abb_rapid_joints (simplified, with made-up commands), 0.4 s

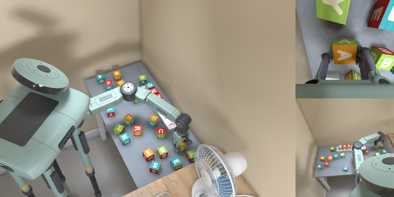R joints 35 98 99 72 79 84 17, 435 -589 36, 0 0 -100, -85 53 0, 50. Torso joints 607. Camera -559 -819 1620, 60 27 -75, 39 -92 -1
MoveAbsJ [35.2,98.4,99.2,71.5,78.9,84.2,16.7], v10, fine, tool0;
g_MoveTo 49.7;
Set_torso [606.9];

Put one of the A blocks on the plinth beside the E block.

MoveAbsJ [26.8,102.6,95.9,76.9,76.5,87.3,20.9], v200, fine, tool0;
g_MoveTo 41.9;
